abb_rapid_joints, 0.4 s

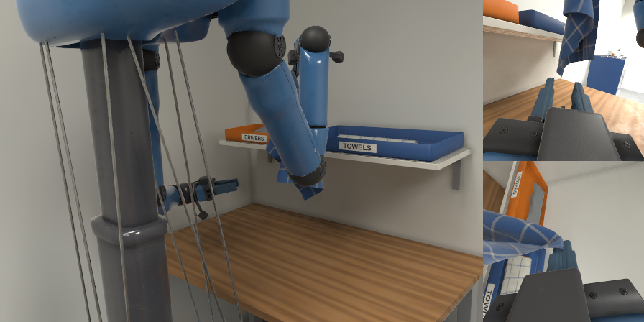R joints -11 31 143 36 -101 -93, 506 2 628, 64 72 -27, 18 20 96, 2. L joints 42 -11 90 98 -99 -104, 407 215 247, 55 -82 17, -82 -57 -8, 30. Torso joints 764. Camera -565 -805 623, 69 69 -20, 70 -71 -5
T_ROB_R: MoveAbsJ [-11.5,31.2,143.0,35.8,-100.9,-93.3], vmax, fine, tool0;
T_ROB_R: g_MoveTo 1.9;
T_ROB_L: MoveAbsJ [41.6,-10.8,90.0,98.5,-99.3,-104.3], vmax, fine, tool0;
T_ROB_L: g_MoveTo 29.8;
Set_torso [763.7];

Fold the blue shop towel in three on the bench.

T_ROB_R: g_MoveTo 0.0;
